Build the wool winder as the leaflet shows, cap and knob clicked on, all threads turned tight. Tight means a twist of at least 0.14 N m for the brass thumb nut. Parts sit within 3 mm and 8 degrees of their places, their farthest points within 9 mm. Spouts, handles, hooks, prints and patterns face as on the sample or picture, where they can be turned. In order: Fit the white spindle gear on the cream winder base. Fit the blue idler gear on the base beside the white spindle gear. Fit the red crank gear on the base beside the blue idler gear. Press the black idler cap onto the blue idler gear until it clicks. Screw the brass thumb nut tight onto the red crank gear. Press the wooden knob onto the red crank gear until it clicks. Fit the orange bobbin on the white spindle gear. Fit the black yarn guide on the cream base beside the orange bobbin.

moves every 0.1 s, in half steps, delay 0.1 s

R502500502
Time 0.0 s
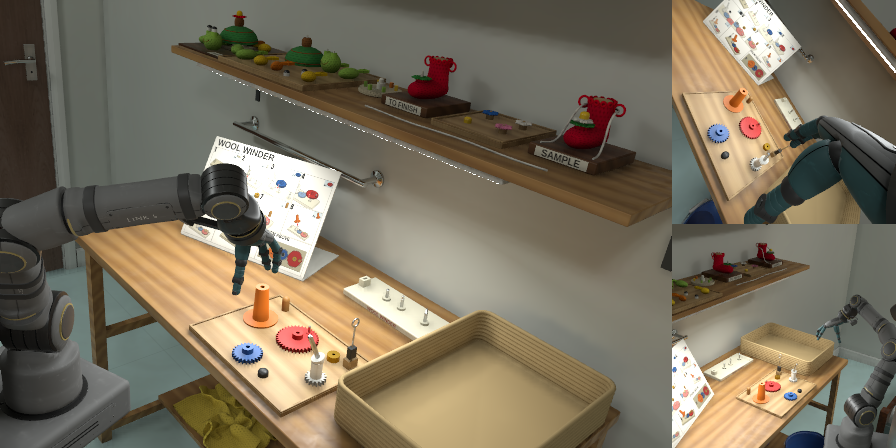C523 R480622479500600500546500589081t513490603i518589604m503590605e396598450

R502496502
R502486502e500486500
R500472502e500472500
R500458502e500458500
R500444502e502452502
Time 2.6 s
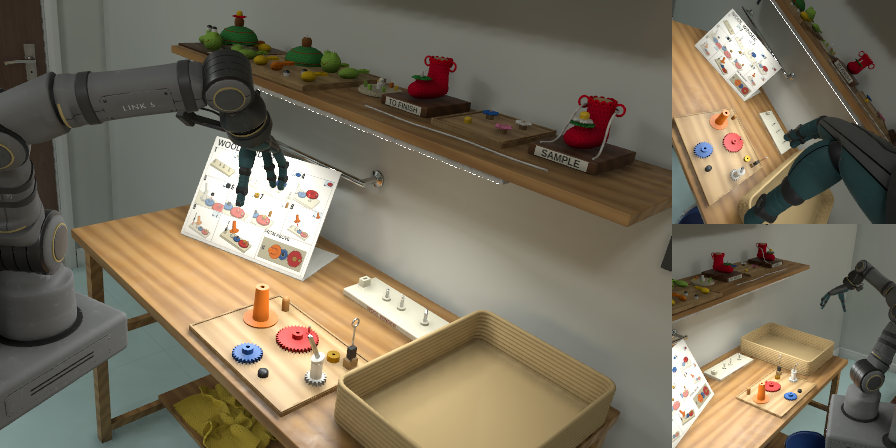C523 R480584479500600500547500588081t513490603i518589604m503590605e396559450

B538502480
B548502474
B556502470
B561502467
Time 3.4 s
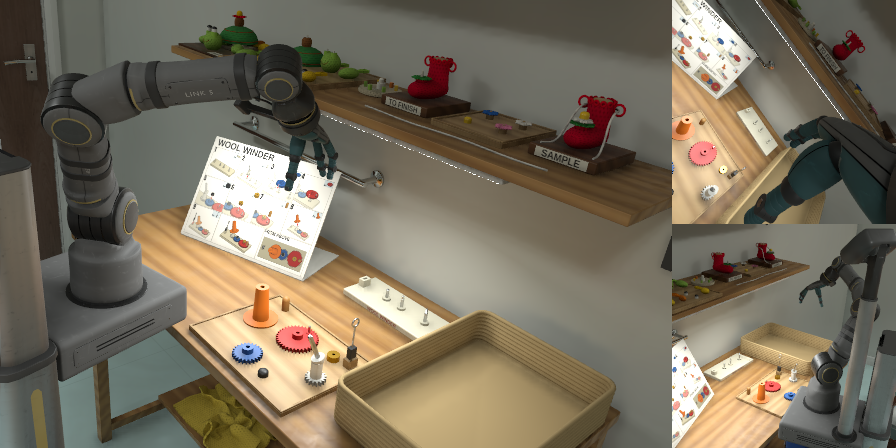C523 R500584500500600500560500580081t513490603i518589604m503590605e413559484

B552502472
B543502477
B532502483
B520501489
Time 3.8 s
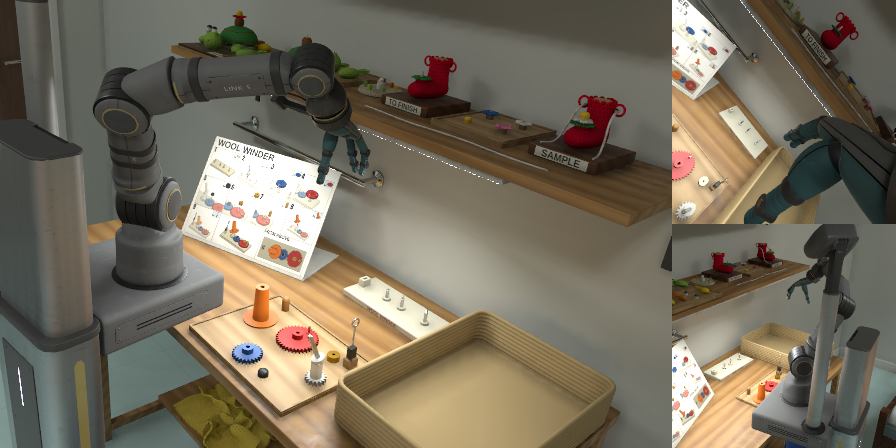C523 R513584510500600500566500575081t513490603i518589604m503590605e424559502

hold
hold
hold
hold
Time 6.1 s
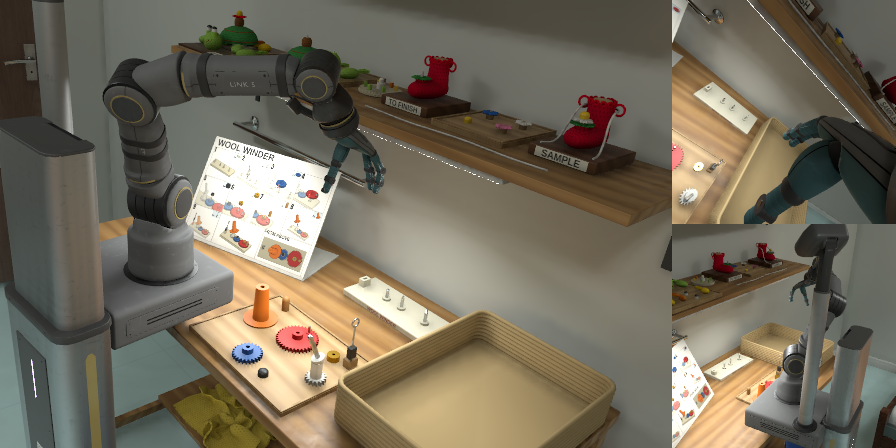C523 R518589504493600494588509546081t513490603i520589604m506590605e425557510

R505568404478600495500e495478560
R499574391477602489500e502478565
R488582384476602483500e514480568
R476590380477598477500e526484566
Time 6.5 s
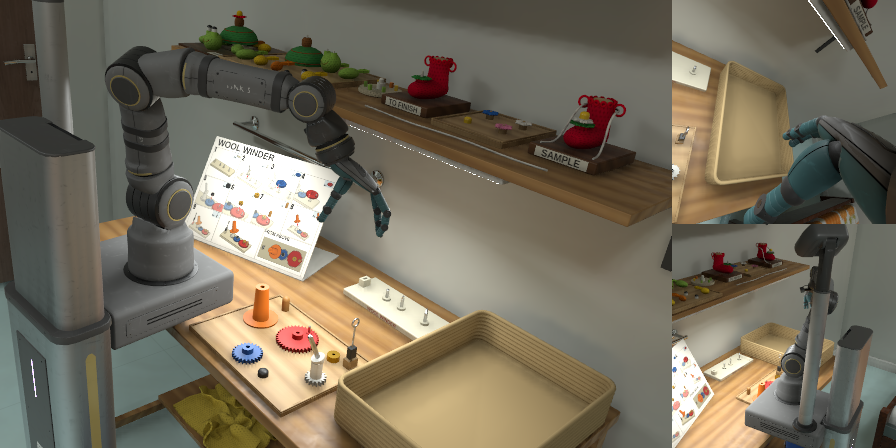C523 R518601488488598487599510489081t513490603i520589604m506590605e424553520

R462600383479590473500
R449612391485580470500
R441626406494570467500
R444638431502560464500e595510548
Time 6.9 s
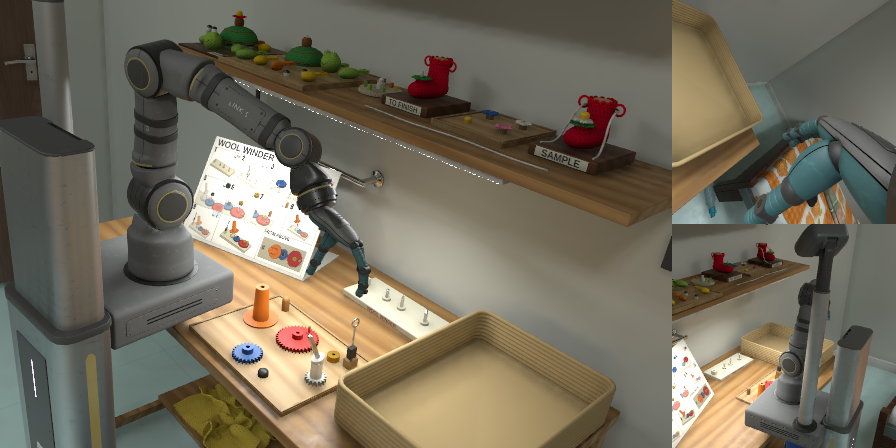C523 R512617468493598481578493438081t513490603i520589604m506590605e429551531

R453634452506546464500
R471624470508528465500
R497604492510500471500e613540514
R523588525515468476500e586538490
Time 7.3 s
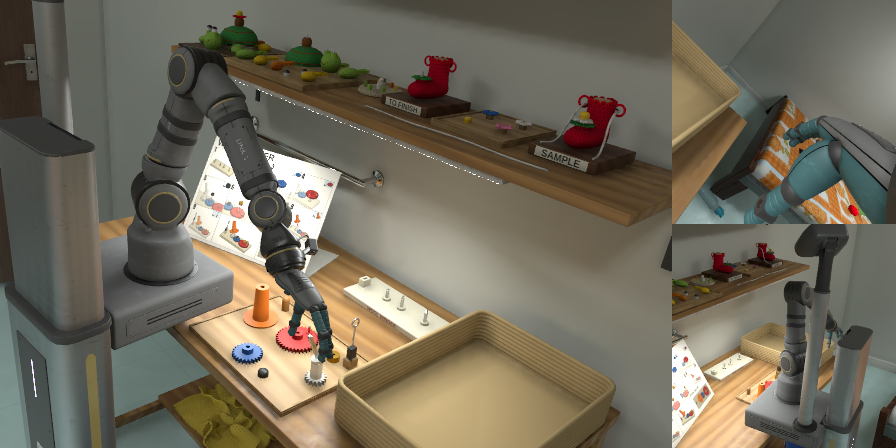C523 R505640458508598483554481418081t513490603i520589604m506590605e447553538

R542574566524440483500e556528472
R543564598534428488500
R531552614539428493500
R514542619543434495500e509508461
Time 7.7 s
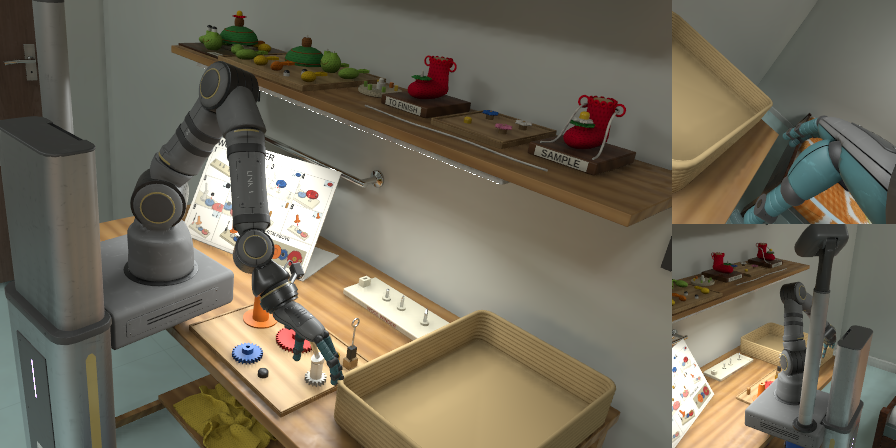C523 R510654466522597499571483432081t513490603i520589604m506590605e460559535

R499530611543442497500e505508462
R490520598540452499500e502506466
R485512579534462500500e501506474
R487506561526472501500e500504482
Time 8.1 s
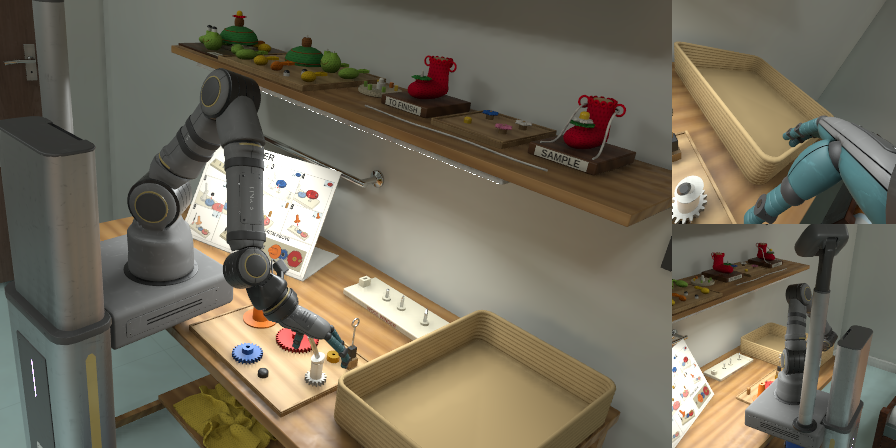C523 R511661486519593531591495458081t513490603i520589604m506590605e461560529

R491500539518482500500
R496498520
hold
hold
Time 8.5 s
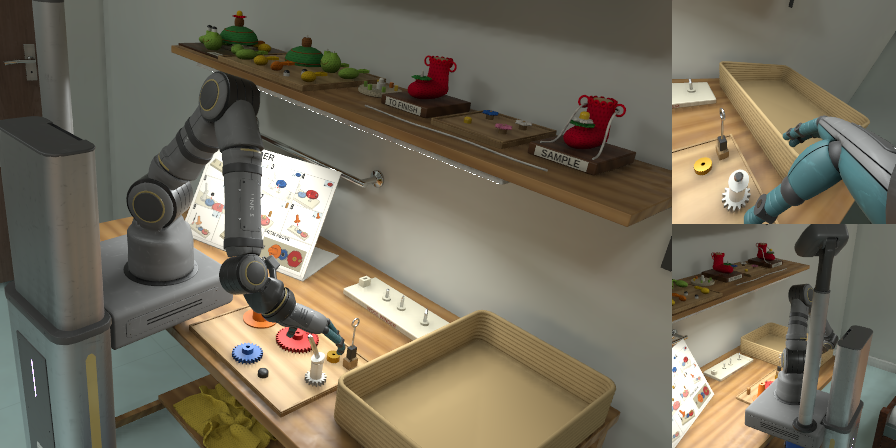C523 R508662495514588545595500470081t513490603i520589604m506590605e461561526

hold
hold
R503516508t500502501i500495501m500498500
R504534515t500507501i500490501m500492500
R507554523t500512501i500486501m500488500
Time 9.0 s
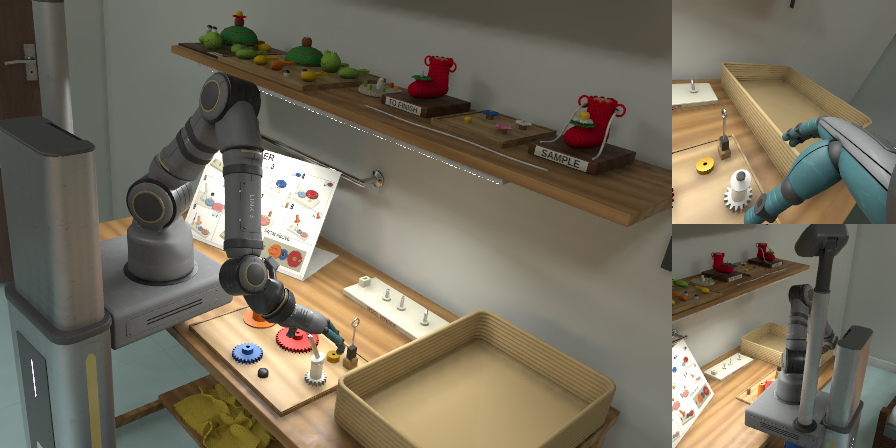C523 R509663495514588545595500470081t513490604i520585605m506588605e461561526

R507562527t500511501i500488500m500488500
R507564527t500509500i500489500m500488500
R507560527t500505499i500491500m500488500
R507554525t500504498i500496500m500495500
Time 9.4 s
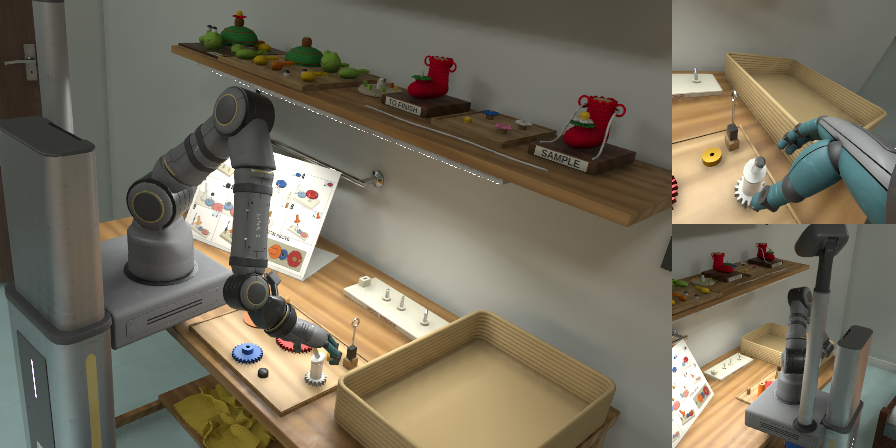C523 R510673500514588545595500470055t513504606i520570606m506573605e468566525

R507546523t500508500i500497500m500495500
R506536519t500501500i500498500m500498500
R504528517t500505500i500495499m500495499
R503516510i500499500m500498500
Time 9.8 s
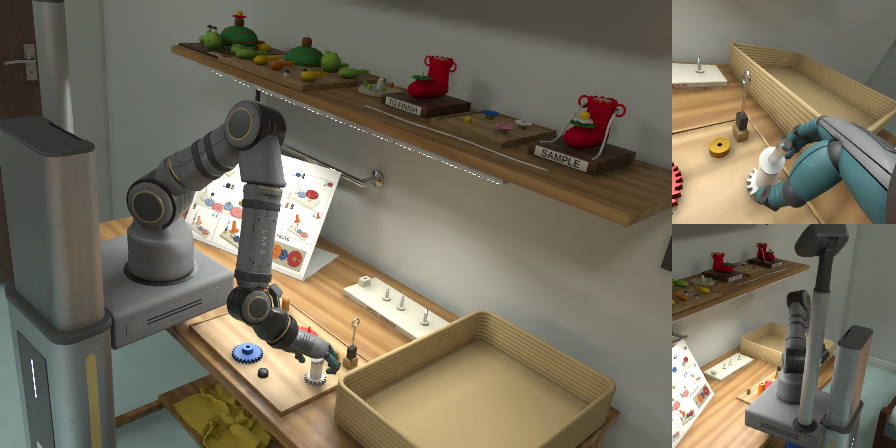C523 R511681503514588545595500470045t513509605i520565606m505567605e473572524

hold
Ri501500500m500499500
Rt500502500i500501500m500501500
Rm500501500
Rt500503500i500497500m500497500
Rt500508500i500491500m500491500
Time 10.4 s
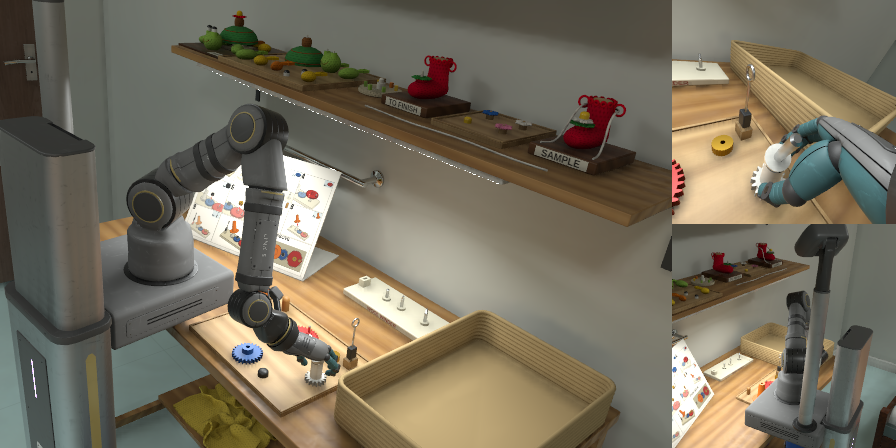C523 R511683504514588545595500470039t513513605i520565605m505565605e474573524

Rt500512500i500488500m500488500
Rt500512500i500494500m500490500
Rt500505500i500494500m500495500
Rt500502499i500497499m500500499
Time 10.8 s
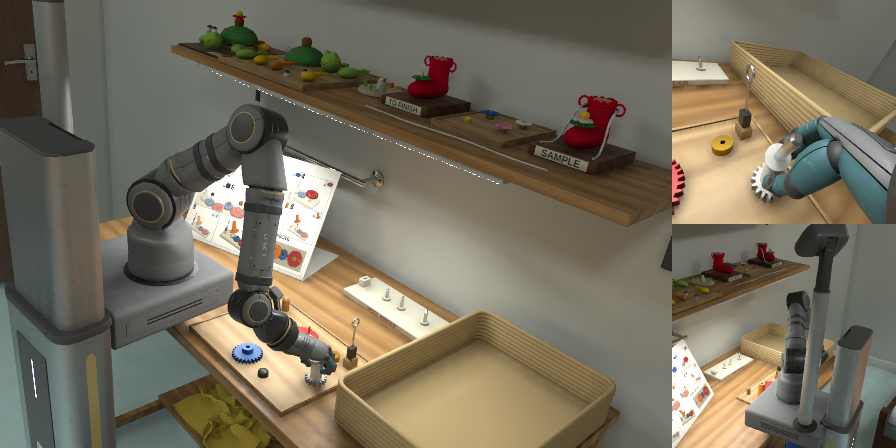C523 R511683504514588545595500470020t513523605i520555606m506554606e474573524

Rt501507497i499495498m500497498
Rt501513496i499493498m500495498
Rt501513496
Rt501513496i499492498m499494498
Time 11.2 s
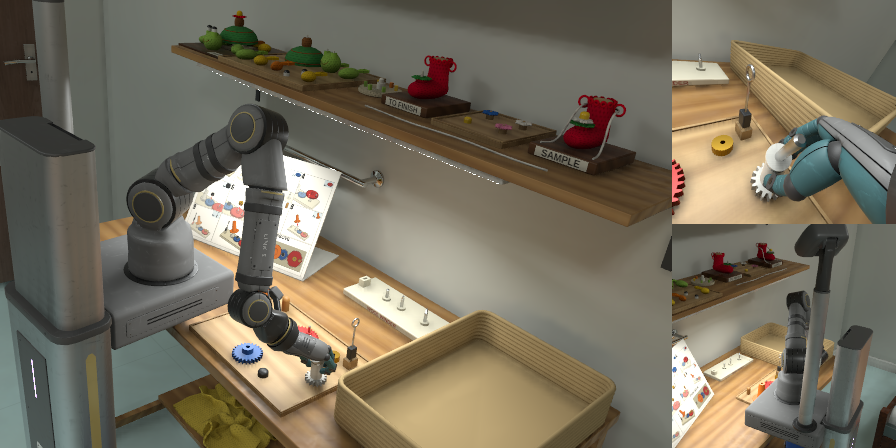C523 R511683504514588545595500470018t513523604i520554605m506554605e474573524

hold
hold
R500496502t502513497
R500482502
R502462504500502502500
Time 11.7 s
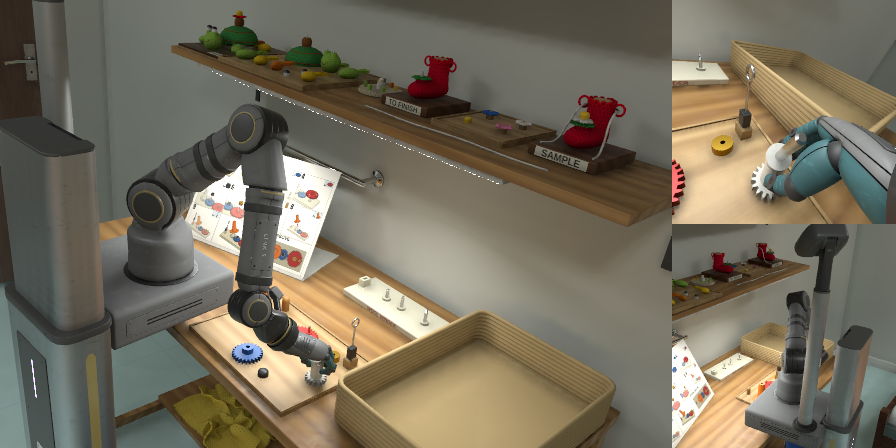C523 R511683504514588545595500470017t512524604i521554606m505553605e474573524

R509438509500504502500
R518416518500506500500
R527398527500510500500
R534388536500512500500
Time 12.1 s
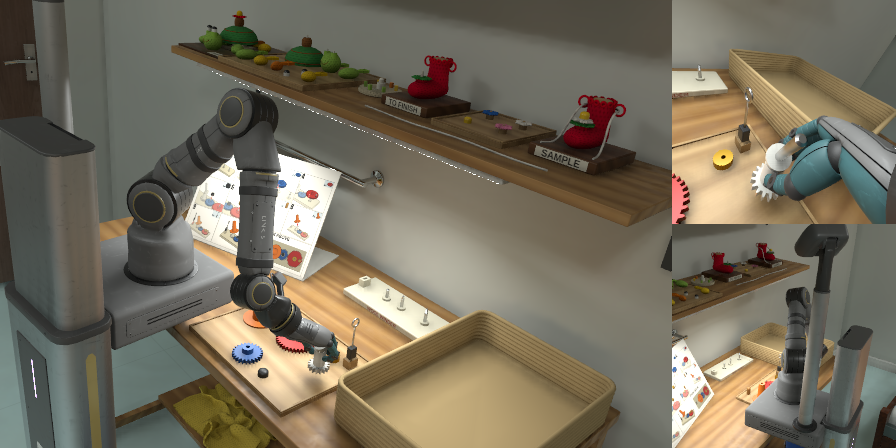C523 R512673505515588545595500468017t512524604i521554606m505553605e468566527

R545388548500516500500
R553398559500520500500
R568422575500524500500
R578448586500528498500
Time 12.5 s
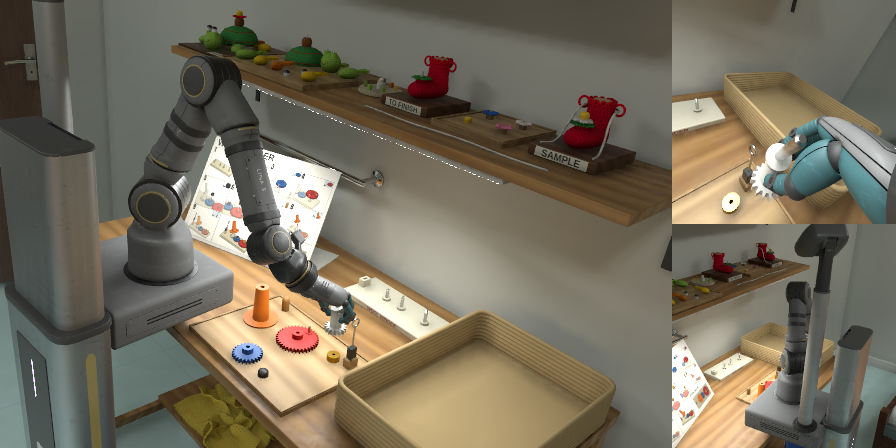C523 R519655513518588543592500460017t512524604i521554606m505553605e449554534

R583480597500532498500i498491497
R580504602500536500500
R574524608500538502500
R569534611500538502500
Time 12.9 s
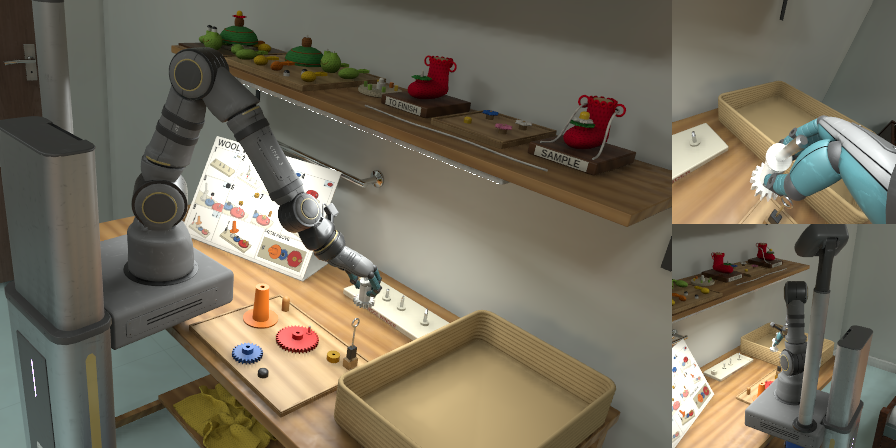C523 R534649528527588539583499444017t512524604i520554605m505553605e446553540

R563536614500540500500
R558534618500540498500
R550534623498542498500
R541536626498544498500
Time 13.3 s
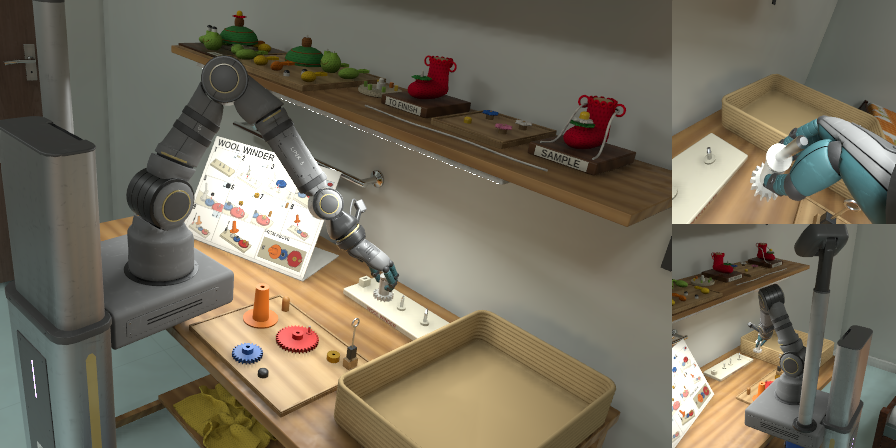C523 R545655546533589532567501426017t512524604i520554605m505553605e454561563

R531538631500544498500e475618638
R520540631500544498500e475618608
R509542624500544498500e480610580
R503542613498540498500
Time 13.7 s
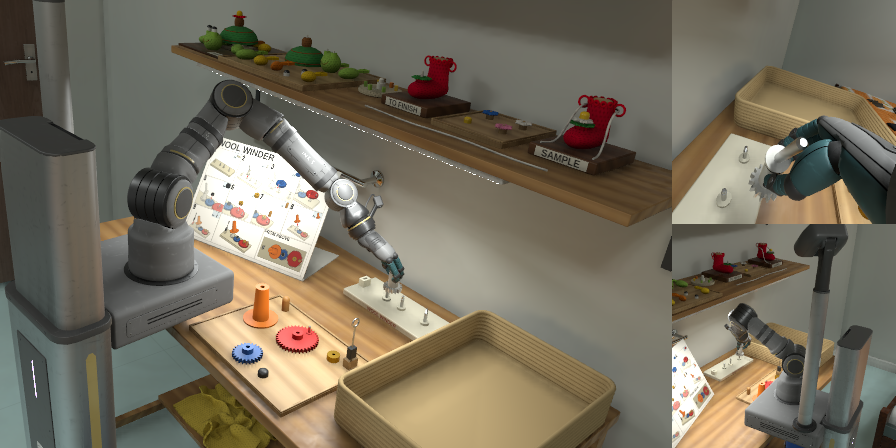C523 R552662568541589522546501411017t512523604i520554605m505552605e452581589

R498538584500532498500
R498534554500520500500
R499522526
hold
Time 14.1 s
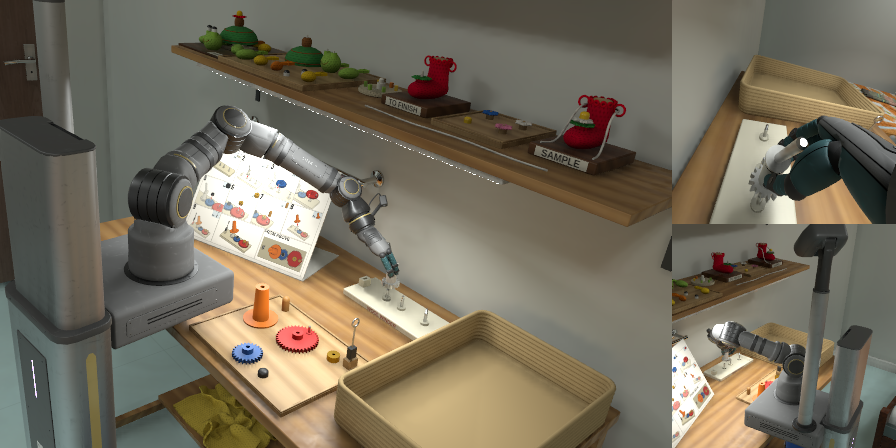C523 R552669584545588512527500404017t512523604i520554605m505552605e450596597

hold
hold
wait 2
R500498498m501496499
hold
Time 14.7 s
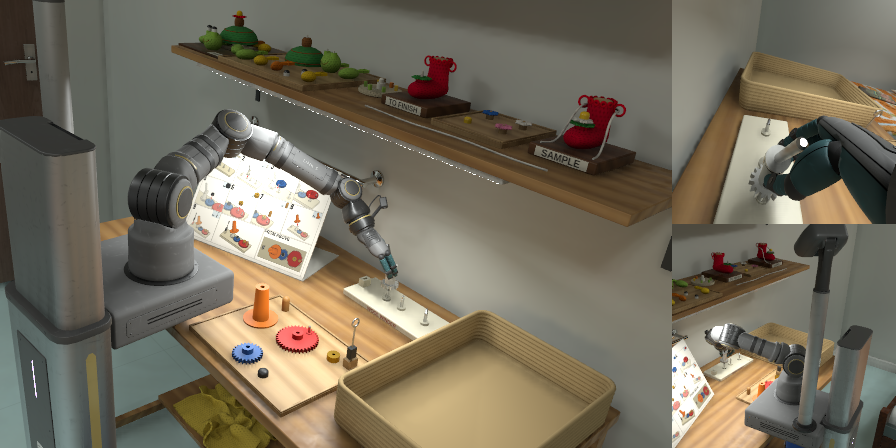C523 R552670586545588512525500403017t512523604i520554605m505552605e451597597

R502498498500502500500
hold
hold
hold
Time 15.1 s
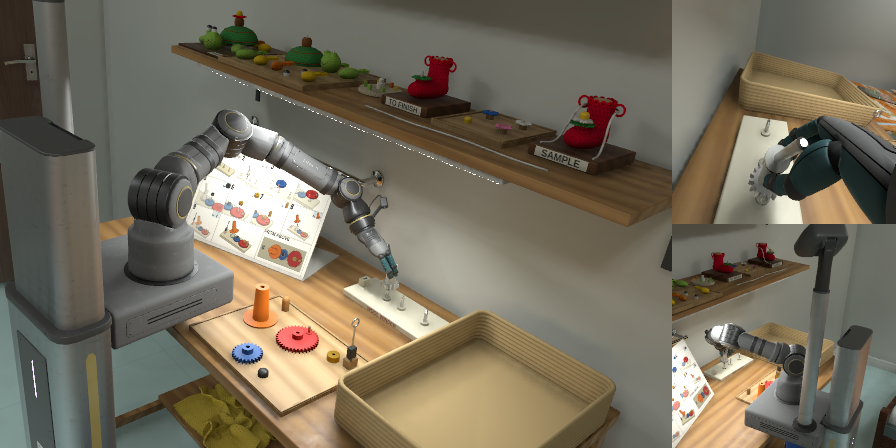C523 R552670585545588512525500403017t513523604i520554605m506553605e451598597

hold
R500500500498506502500
R498502500497510506500
R498502502495514507500
R498504502495514507500
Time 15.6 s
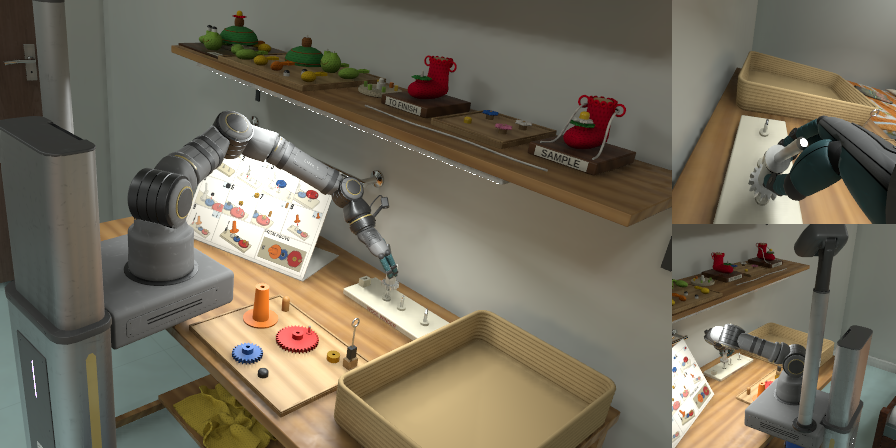C523 R552670585545589509522499402017t513523604i520554605m506553605e452598597

R500506500
R500508500
R500512500
R500512500
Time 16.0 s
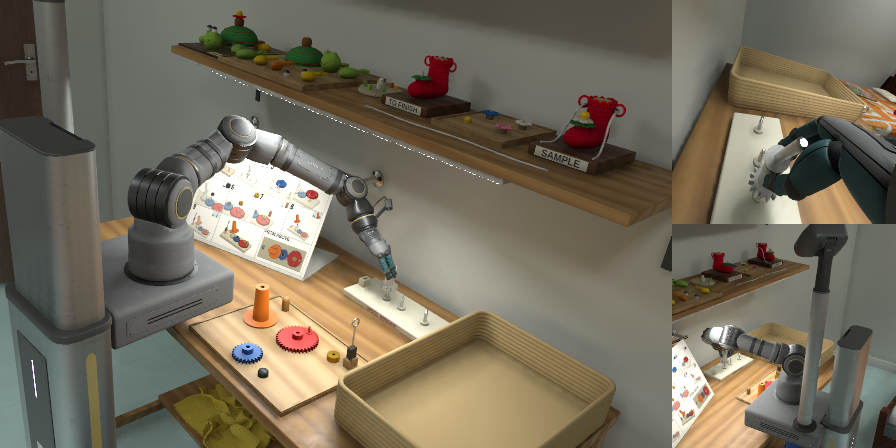C523 R552671586542591505516498401017t513523604i520554605m506553605e454601597

R500512498
R500512498
R500512498
R502512500
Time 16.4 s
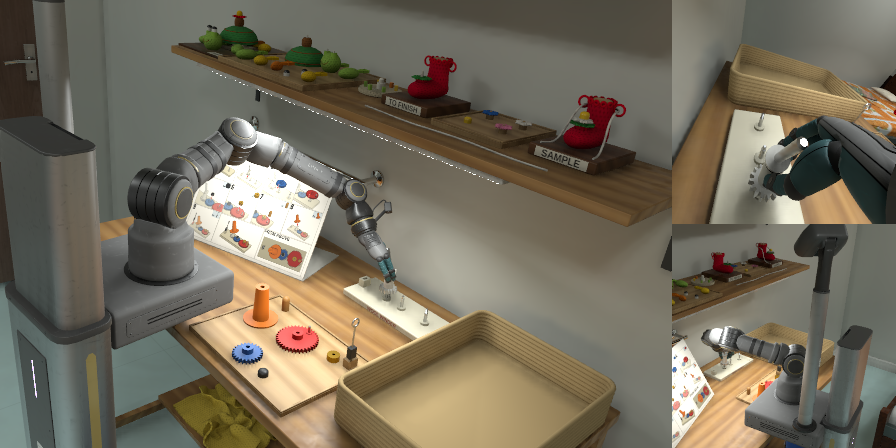C523 R551673586542591505516498401017t513523604i520554605m506553605e454602597

R502512500
R500512500t503513496
R500512498
R500512498
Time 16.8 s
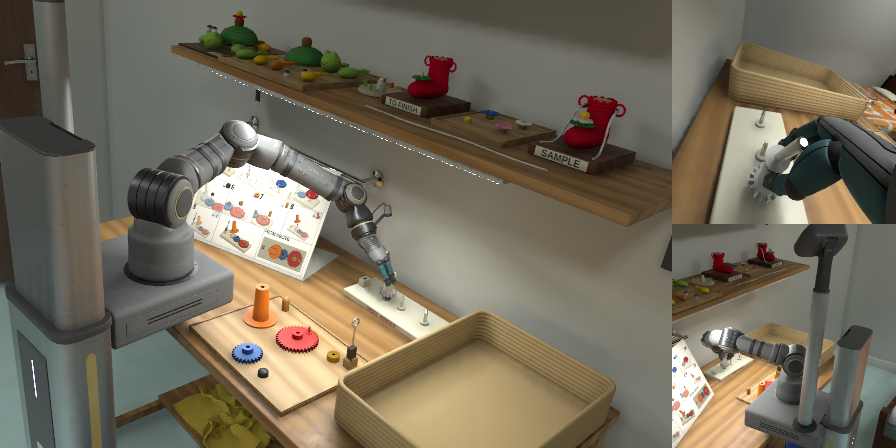C523 R552676586542591505516498401017t513523604i520554605m506553605e454603597

R500512498
R500512500
hold
hold
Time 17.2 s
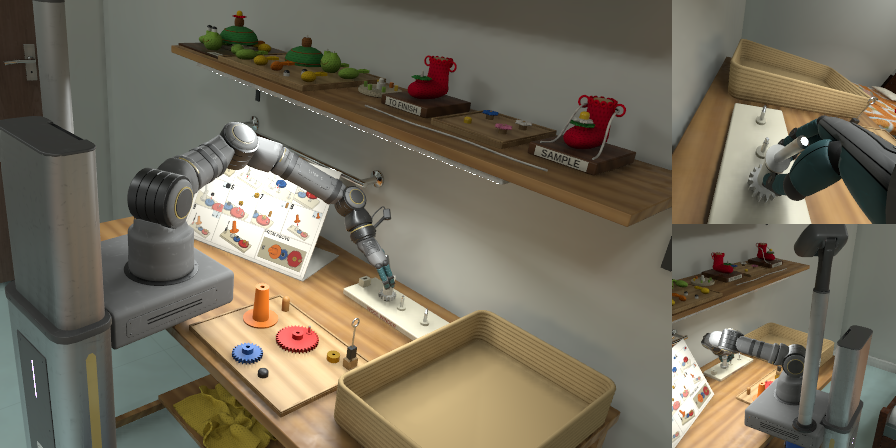C523 R551678586542591505516498401017t514523604i520554605m506552605e455605597

hold
R502502500500502500500t500507498i499495498m500498499
Rt499500500i500499500m500499500
Rt500499500i500501500m500501500
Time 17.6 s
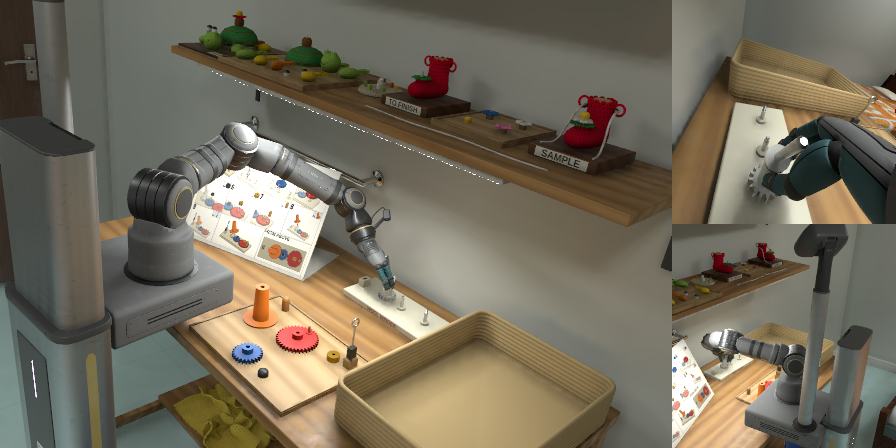C523 R551678586542591505516498401018t514523604i520554605m506552605e455605597

Rt500499500i500502500m500502500
Rt500498500i500502500m500503500
R500496498t500498500i500503500m500504500
R492482497t500493500i500507500m500509500
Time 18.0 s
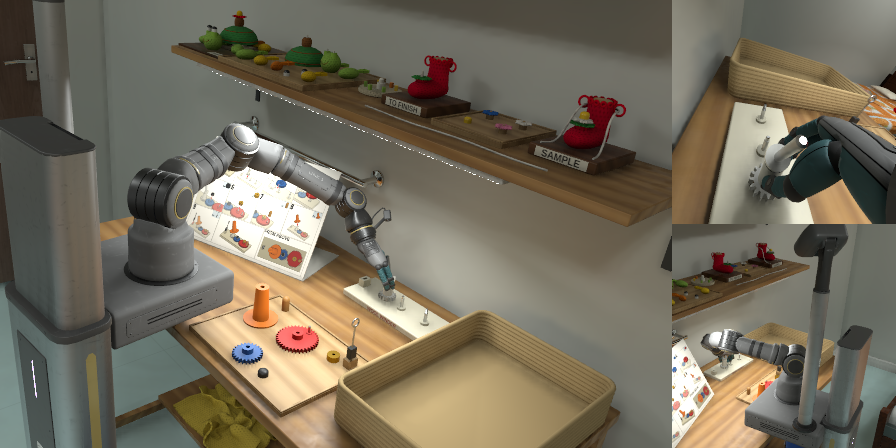C523 R552678586542591504515498401023t514520605i520557605m506555605e455605597

R484462496t500495500
R477436493500494500500t499496500
R473416487500488500500
R475420477498474500500
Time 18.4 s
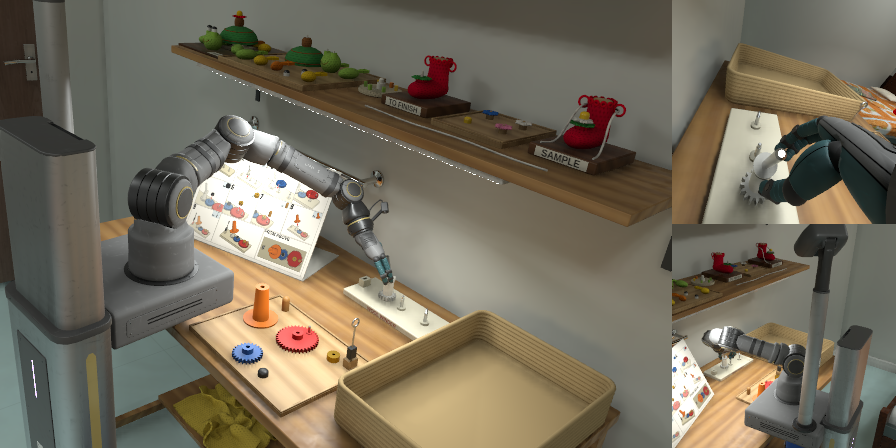C523 R549671585542590505517498401035t513515605i520563605m506563605e452601597

R476434469496464500500
R476458463494456499500
R476474461494454497500
R476488461494452497500
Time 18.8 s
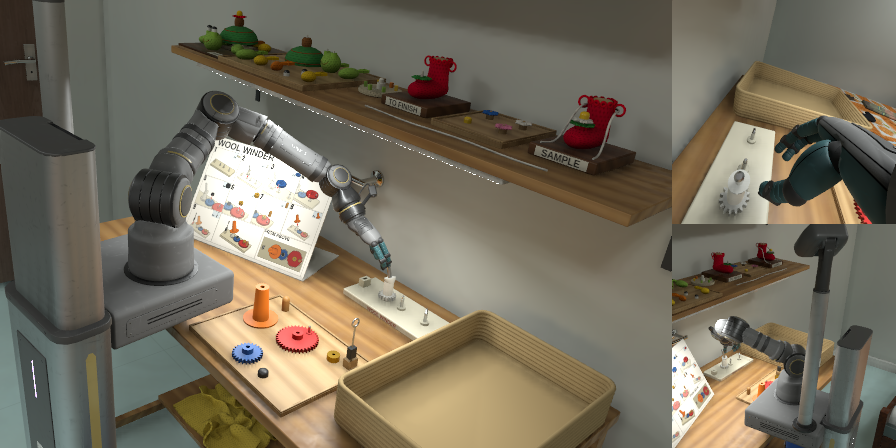C523 R544660580541590512538496407036t513515605i520563605m506563605e443587596

R478496463494452497500
R478500463494452497500
R476504461494454497500
R475506461494454497500
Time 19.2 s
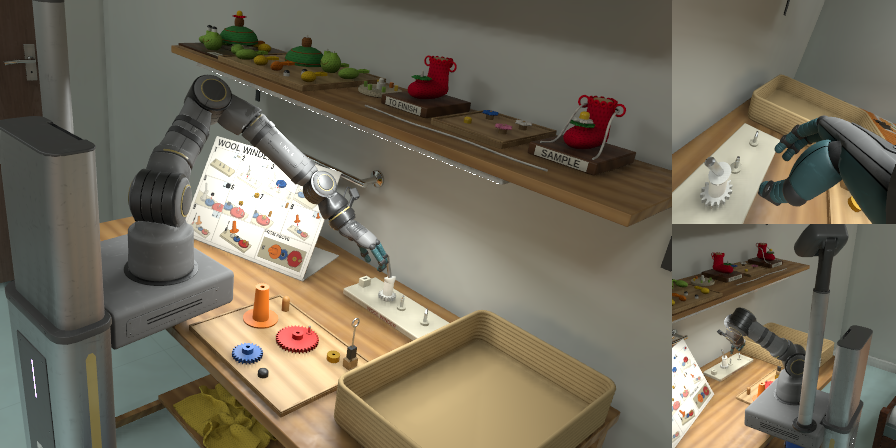C523 R540659574537590521563492422036t513515605i520563605m506563605e440578591

R475508461494454499500
R474508463496452500500
R472508462496452500500
R470506462496452500500
